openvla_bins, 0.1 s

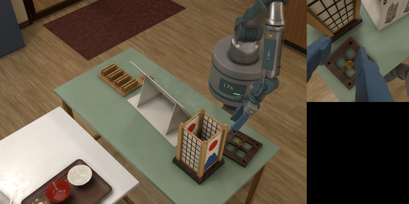R 379 81 1704, -43 63 65, 15 -65 74, 53. Base. Camera 1467, -1 -70 -71

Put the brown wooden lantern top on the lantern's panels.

136 140 141 132 119 121 150 128 128 128
